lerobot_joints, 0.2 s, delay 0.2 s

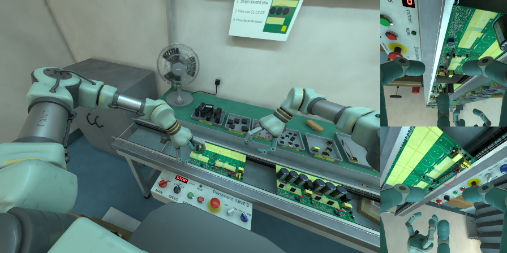R joints 93 15 -111 50 -72 98 -14, 571 -29 215, -33 40 -86, -94 -23 26, 55, tips 0 -36 137, 31 18 137, -31 17 136. L joints 102 51 -125 113 -84 40 77, 464 185 170, 9 -55 -83, 78 55 -29, 54, tips 0 36 137, 30 -18 137, -30 -18 137. Torso joints 366. Base. Head 22 42. Camera 104 76 680, 68 26 -68, 38 -93 3
{"right_j1.pos": 92.8, "right_j2.pos": 14.7, "right_j3.pos": -110.5, "right_j4.pos": 49.9, "right_j5.pos": -72.1, "right_j6.pos": 97.9, "right_j7.pos": -13.7, "right_grip.pos": 39, "right_thumb_x.pos": 0.0, "right_thumb_y.pos": -35.5, "right_thumb_z.pos": 136.9, "right_index_x.pos": 30.6, "right_index_y.pos": 18.0, "right_index_z.pos": 136.5, "right_middle_x.pos": -30.7, "right_middle_y.pos": 17.4, "right_middle_z.pos": 136.4, "left_j1.pos": 102.2, "left_j2.pos": 50.5, "left_j3.pos": -124.8, "left_j4.pos": 112.8, "left_j5.pos": -84.4, "left_j6.pos": 39.6, "left_j7.pos": 77.4, "left_grip.pos": 38, "left_thumb_x.pos": 0.0, "left_thumb_y.pos": 35.5, "left_thumb_z.pos": 136.7, "left_index_x.pos": 30.2, "left_index_y.pos": -17.7, "left_index_z.pos": 136.5, "left_middle_x.pos": -30.2, "left_middle_y.pos": -17.7, "left_middle_z.pos": 136.5, "t1.pos": 366.1, "forward.pos": 0.0, "left.pos": 0.0, "turn_left.pos": 0.0, "pan.pos": 22.1, "tilt.pos": 42.1}

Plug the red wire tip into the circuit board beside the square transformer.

{"right_j1.pos": 92.3, "right_j2.pos": 16.8, "right_j3.pos": -108.3, "right_j4.pos": 57.6, "right_j5.pos": -73.2, "right_j6.pos": 91.0, "right_j7.pos": -17.7, "right_grip.pos": 24, "right_thumb_x.pos": 0.0, "right_thumb_y.pos": -22.5, "right_thumb_z.pos": 132.9, "right_index_x.pos": 20.5, "right_index_y.pos": 12.0, "right_index_z.pos": 132.5, "right_middle_x.pos": -19.7, "right_middle_y.pos": 11.4, "right_middle_z.pos": 132.4, "left_j1.pos": 102.2, "left_j2.pos": 50.5, "left_j3.pos": -124.9, "left_j4.pos": 112.8, "left_j5.pos": -84.5, "left_j6.pos": 39.6, "left_j7.pos": 77.3, "left_grip.pos": 39, "left_thumb_x.pos": 0.0, "left_thumb_y.pos": 35.7, "left_thumb_z.pos": 136.4, "left_index_x.pos": 30.3, "left_index_y.pos": -18.1, "left_index_z.pos": 136.6, "left_middle_x.pos": -30.4, "left_middle_y.pos": -18.0, "left_middle_z.pos": 136.6, "t1.pos": 366.1, "forward.pos": 0.0, "left.pos": -0.1, "turn_left.pos": 0.0, "pan.pos": 22.0, "tilt.pos": 42.1}
